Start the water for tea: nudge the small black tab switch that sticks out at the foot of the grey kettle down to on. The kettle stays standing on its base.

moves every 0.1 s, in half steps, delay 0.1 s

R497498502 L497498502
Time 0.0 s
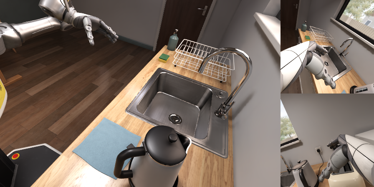C541 R462573259573543553568464436104t509490633i525612635m507613635r489613631e373633214 L467571412564548440434494425104t509510633i525388635m506387635r489387631e394584496

Lt501495501i500497499m500499500
Lt504473505i501484493m500490499r500496499
Lt511435500i503469481m499475495r498487496
Lt517408479i503465474m499463487r495468484
Lt517416465i503475478m498461478r494468482
Lt511450469i501488488m499479485r495473480
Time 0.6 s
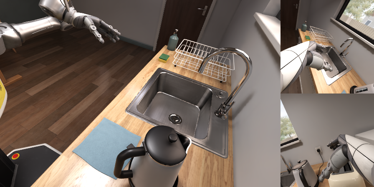C541 R462573259573543553568464436104t509490633i525612635m507613635r489613631e373633214 L467571412564548440434494425060t522431628i528355616m506354626r485362621e393584496

Lt505481484i501494494m499490491r497490491
Lt502494494i499498498m500498498
Lt499505500i493522517m499521514r500512510
Lt497521497i490561530m499580518r503555522
Lt494542489i492587523m501607481r506597498
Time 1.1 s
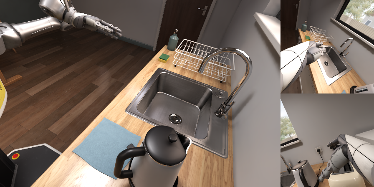C541 R462573259573543553568464436104t509490633i525612635m507613635r489613631e373633214 L467571412564548440434494425015t529404604i521374629m504371632r482366623e394584496

Lt494547483i497569507m503582450r507591455
Lt497529485m502533452r505550446
Lt499511490
Lt499505497i500505499m500501494
Lt500503497i500505499r500500494
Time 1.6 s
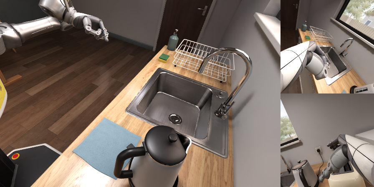C541 R462573259573543553568464436104t509490633i525612635m507613635r489613631e373633214 L467571412564548440434494425000t523449589i518443636m506453581r489457576e394584496

L500502493502502499500i501505499
L505506481509506499500
L509512464515510498500
L513518451520514498500
L517524439522518498500
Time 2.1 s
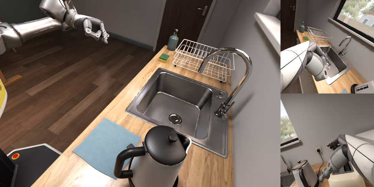C541 R462573259573543553568464436104t509490633i525612635m507613635r489613631e373633214 L469574406561553441430500428000t523452587i519449634m506453580r489457571e399583492

L521530429527520498500
L524534423530520499500
L525536420531522498500
L524538419530522496500
L527540419528522497500
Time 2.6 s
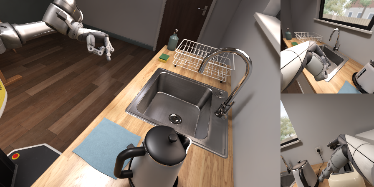C541 R462573259573543553568464436104t509490633i525612635m507613635r489613631e373633214 L476584386550568446418518446000t523452587i519449634m506453580r489457571e413580479

L527542417528522497500
L528546418528522497500e546502433
L528548418530522496500e544504432
L531550419530522496500e542506429
L531550419528522497500
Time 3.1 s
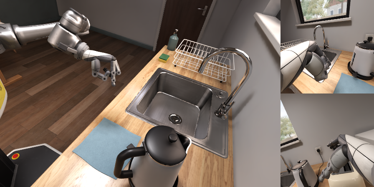C541 R462573259573543553568464436104t509490633i525612635m507613635r489613631e373633214 L486599361541582459409533474000t523452587i519449634m506453580r489457571e425580460

L532552421528522497500
L534554424528522497500
L536554428528522497500
L538552434528520497500
L535550442526518496500
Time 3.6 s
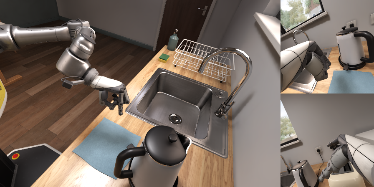C541 R462573259573543553568464436104t509490633i525612635m507613635r489613631e373633214 L495613343535590474407537500000t523452587i519449634m506453580r489457571e433580440

L533546450521516497500
L530540461517514497500
L526532473512510497500e507520461
L519524482508508498500
L511514491504504500500
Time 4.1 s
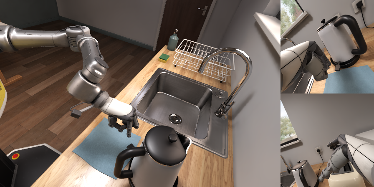C541 R462573259573543553568464436104t509490633i525612635m507613635r489613631e374633214 L504625332534593486409536519000t523452587i519449634m506453580r489457571e436583427

hold
L498498501
hold
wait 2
L497496502
L495494503
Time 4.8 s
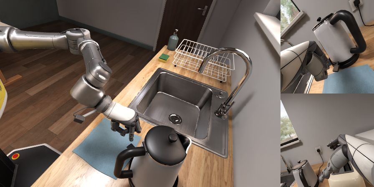C541 R462573259573543553568464436104t509490633i525612635m507613635r489613631e374633214 L505626331534593487409536520000t523452587i519449634m506453580r489457571e436583427

hold
hold
L497500499
L501514497
L503528494
L503534494
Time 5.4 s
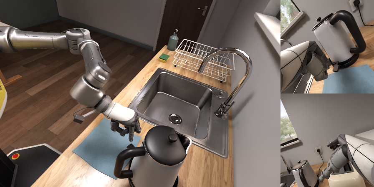C541 R462573259573543553568464436104t509490633i525612635m507613635r489613631e374633214 L505628331534593487409536520000t523452587i519449634m506453580r489457571e436585426

L501534497
L497528499
L498520501
L497516502
L497512502i499499500
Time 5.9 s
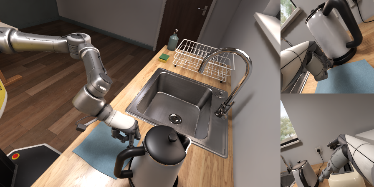C541 R462573259573543553568464436104t509490633i525612635m507613635r489613631e374633214 L506636330534593487409536520000t523452587i519449634m506453580r489457571e436589425

L498506501
hold
hold
L495484503
L492466507i499497501
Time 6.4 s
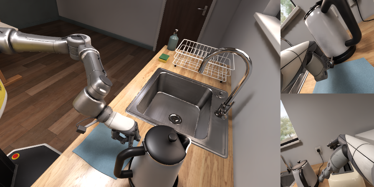C541 R462573259573543553568464436104t509490633i525612635m507613635r489613631e374633214 L506637330534593487409536520000t523452587i519450634m506453580r489457571e436589425

L486448511i500498501
L476436514e495468519
L466424525e495462526
L455418534e490456538
L446418539
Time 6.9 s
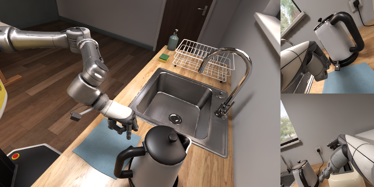C541 R462573259573542553568464436104t509490633i525612635m507613635r489613631e373633214 L500621334534593487409536520000t523452587i519448635m506453580r489457571e435578432

L441428542
L444438540
L450452537
L461464528
L472474519
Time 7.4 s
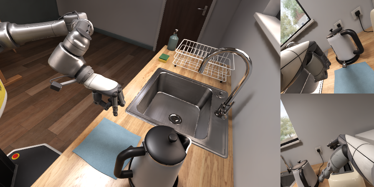C541 R462573259573542553568464436104t509490633i525612635m507613635r489613631e373633214 L486605344535593487409537520000t523452586i519448635m506453580r489457571e430568444

L484486512
hold
hold
hold
hold
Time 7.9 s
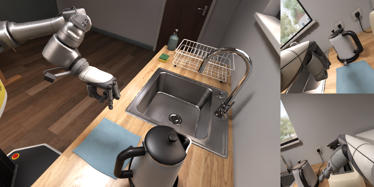C541 R462573259573543553568464436104t509490633i525612635m507613635r489613631e374633214 L484602346534593487409536520000t523452586i519448635m506453580r489457571e429567445

hold
hold
hold
hold
hold
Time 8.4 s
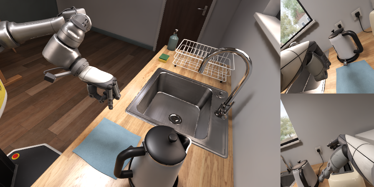C541 R462573259573543553568464436104t509490633i525612635m507613635r489613631e373633214 L484602346534593487409536520000t523452586i519448635m506453580r489457571e429567445

hold
hold
hold
hold
hold
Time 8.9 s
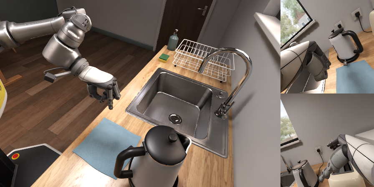C541 R462573259573543553568464436104t509490633i525612635m507613635r489613631e373633214 L484602346534593487409536520000t523452586i519448635m506453580r489457571e429567445

done
